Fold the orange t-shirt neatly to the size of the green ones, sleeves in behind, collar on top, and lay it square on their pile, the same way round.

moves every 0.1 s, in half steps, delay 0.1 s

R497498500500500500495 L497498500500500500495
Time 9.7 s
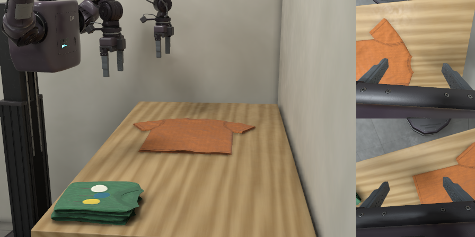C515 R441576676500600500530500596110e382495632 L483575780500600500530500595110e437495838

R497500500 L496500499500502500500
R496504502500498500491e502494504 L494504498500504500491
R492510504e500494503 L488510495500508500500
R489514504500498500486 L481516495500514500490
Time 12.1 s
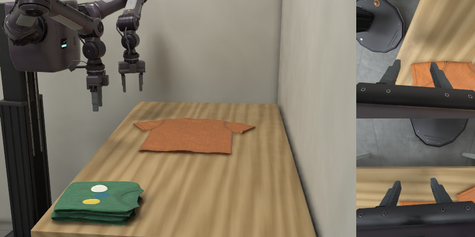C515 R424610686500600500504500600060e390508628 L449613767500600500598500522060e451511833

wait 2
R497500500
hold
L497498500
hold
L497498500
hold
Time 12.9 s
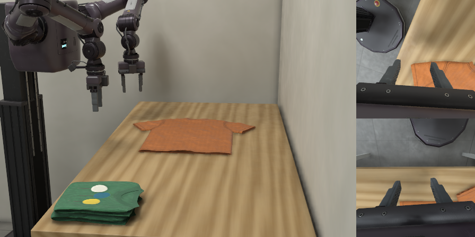C515 R424610686500600500504500600060e390508628 L449612767500600500597500522060e451511833

hold
B501499501
B507493506
B516482516
B526471526
B534464532
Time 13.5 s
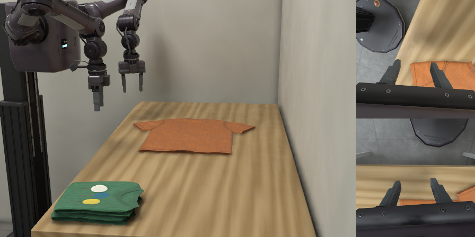C515 R428610683501600500501500600060e399508621 L450612765500600499597500525060e451511828

B538460535
B538461535
B533465531
B525473524
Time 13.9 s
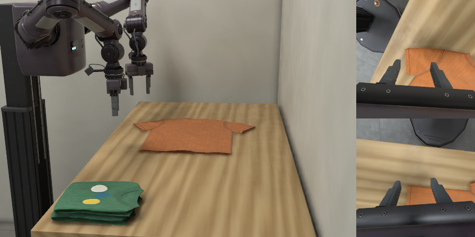C515 R447611668500600501491499600060e423508606 L460612752500600501594500535060e453511817

B515484515
hold
hold
hold
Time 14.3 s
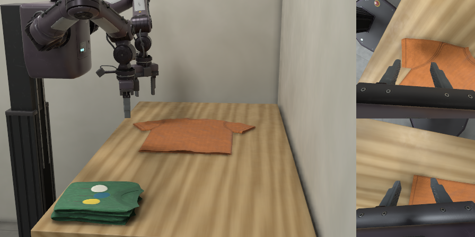C515 R453610664500600501487499599060e430508603 L463612749500600500592500539060e453511815

hold
hold
hold
hold
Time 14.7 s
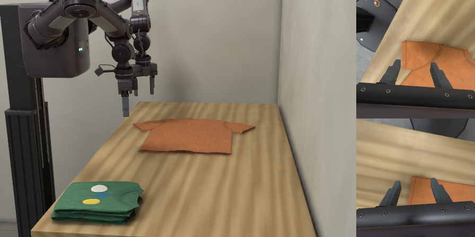C515 R452610665500600500487500599060e429508603 L463612749500600500592500539060e454511815

hold
hold
hold
R500500500500498500500 L498500499500500500497
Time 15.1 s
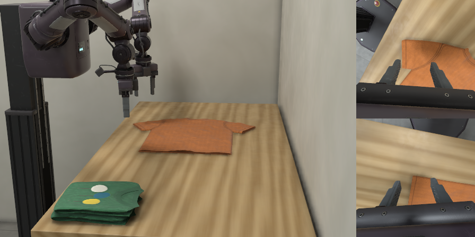C515 R452610665500600500487500599060e429508603 L463612749500600500592500539060e454511815

R500502500500496500497 L498502499500502500500
R500506500500492500500 L497504500500504500500
R503508500500488500500e507514498 L496506499500504500500
R504508501500486500500 L496508499500506500500
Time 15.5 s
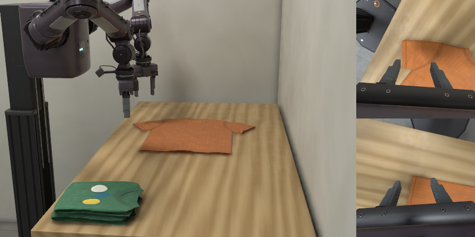C515 R453611665500600500482500598058e430509603 L463613749500600500593500537060e454511814

R507510501500482500497 L497510497500508500496
R507514501500478500500 L497512497500508500500
R507516501500476500500 L496514499500508500500e508516499
R509516502500474500500 L494516498500510500500
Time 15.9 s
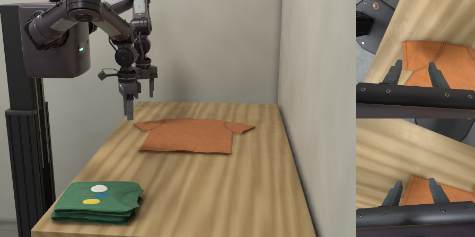C515 R455614665500600500468500595054e432511604 L462616749500600500595500532053e456513814

R510518503501472498496 L494516498500512500497
R512520502501470498500 L494518498500512500500
R511520499500470500500 L494518498498512499500e507522498
R513520500498468499500 L493518496498512499500e507528501
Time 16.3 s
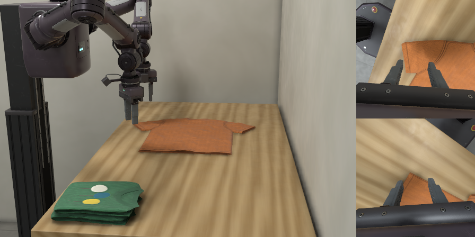C515 R458618665500600501448499585050e435513605 L462620748500600500597500523050e458516813

R512522502498466499497 L494520498500512500497e511524493
R512522502500466500500e515516507 L493520499500514500500e511518491
R513522500500468500500e513526500 L493520496500514500500e509514492
R513522500501468498500 L493520496500514500500e509518492
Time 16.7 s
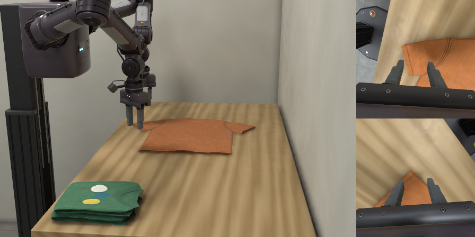C515 R461623666500600500428500569047e438516607 L460624748500600500599500513047e460520812

R512522502501466498497 L495520496501514498497e511524493
R513520503500466500500 L494520498500512500500e508518494
R513520503500468500500e512520507 L494518498498512499500e508512494
R512520502500470500500e508532499 L494516498498512499500e507514495
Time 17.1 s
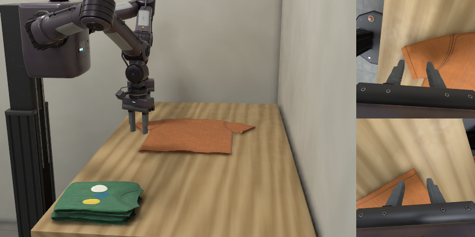C515 R464628666500600500413500549044e441519609 L460629747500600500600500503044e461524811

R510518501500472500497e507532498 L494516498500512500497e505520497
R508518499500474500500e509522505 L494516498500510500500
R508516499498476499500e509514505 L495514496500508500500
R507514501500478497500e506518502 L494512498500508500500
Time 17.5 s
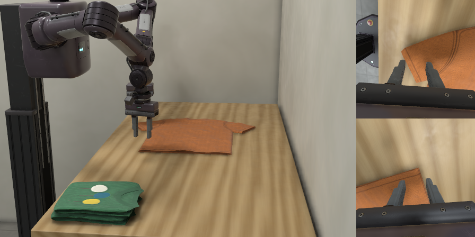C515 R467633666500600500404500529041e442524609 L459633746500600500600500495041e462527810

R506512502501480498497e503524500 L496512499500508500496
R504510501500484500500e503518500 L496510499500506500500
R506506499500488500500 L497506497500506500500
R503504500500492500500 L498504499
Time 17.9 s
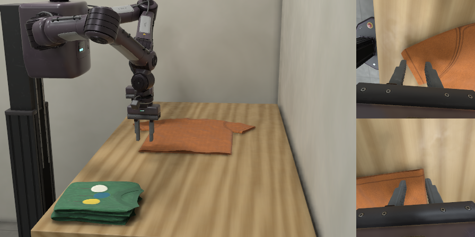C515 R468636666500600500401500515038e443527609 L458636746500600500599500489037e463529809

R500502500500494500500 L497502500
hold
R497500500500500500497
R497500500500500500497
